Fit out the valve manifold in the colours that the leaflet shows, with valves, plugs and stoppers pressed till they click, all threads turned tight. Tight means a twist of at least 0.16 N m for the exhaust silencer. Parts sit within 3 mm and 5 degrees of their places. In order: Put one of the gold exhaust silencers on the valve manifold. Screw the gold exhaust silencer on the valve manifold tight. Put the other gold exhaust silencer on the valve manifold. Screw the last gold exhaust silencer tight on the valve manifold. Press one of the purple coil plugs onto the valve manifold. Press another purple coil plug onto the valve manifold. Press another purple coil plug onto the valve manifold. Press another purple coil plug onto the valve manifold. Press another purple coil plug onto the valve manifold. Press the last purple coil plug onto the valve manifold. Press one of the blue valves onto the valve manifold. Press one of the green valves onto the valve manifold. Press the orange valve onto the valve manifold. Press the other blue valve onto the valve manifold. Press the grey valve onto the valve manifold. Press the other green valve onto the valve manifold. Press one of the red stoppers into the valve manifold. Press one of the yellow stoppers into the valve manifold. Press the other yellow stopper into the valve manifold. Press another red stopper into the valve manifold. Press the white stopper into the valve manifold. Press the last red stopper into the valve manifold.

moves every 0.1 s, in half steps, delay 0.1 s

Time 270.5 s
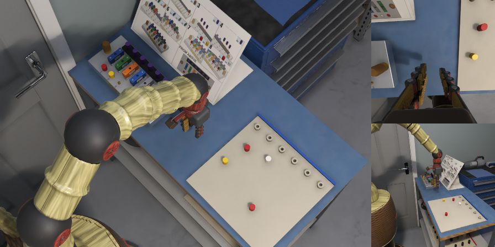C566 R502888412499600500567501426030e451748352

R573524437
R564526445
R550522456
R537516467
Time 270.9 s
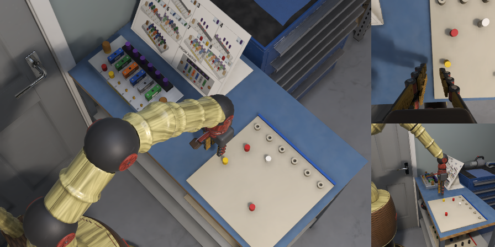C566 R517894399499600500567501426030e459752349

R524508478
R514504486
hold
Re509498508
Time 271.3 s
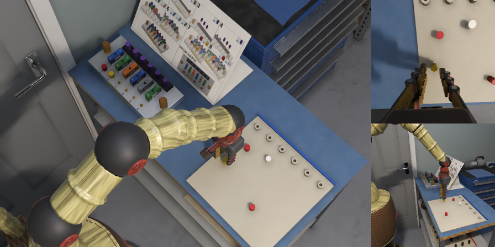C566 R521896396499600500567501426030e462753349

hold
hold
R501514496
R501528496
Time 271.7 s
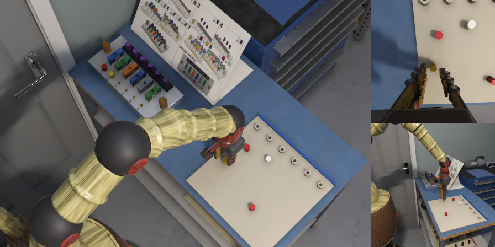C566 R521896396500600500567500426030e462753349

R500528497
R501514499
R500508497
R498508496
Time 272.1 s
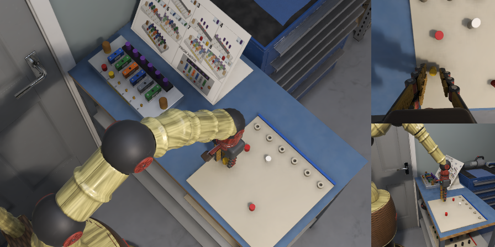C566 R522902396500600500567500426030e464756351

hold
hold
R500496497501500499470
hold
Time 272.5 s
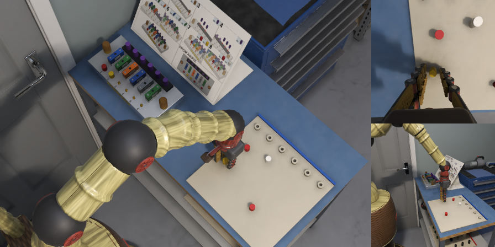C566 R522903395500600500567500426030e465756351

hold
hold
hold
hold
hold
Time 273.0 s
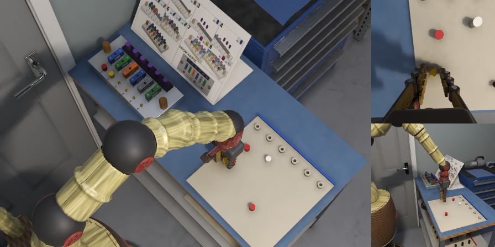C566 R522903395500600500567500426030e465756351

hold
hold
hold
R499498499
